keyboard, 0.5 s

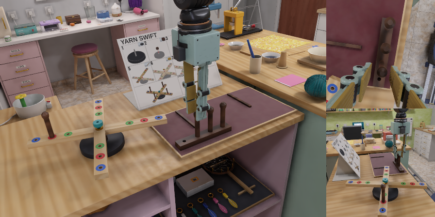R 67 425 744, -1 100 -1, 47 0 -88, 40. Camera 555, -4 49 87, 100 8 0

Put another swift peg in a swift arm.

> d1 f2 s1
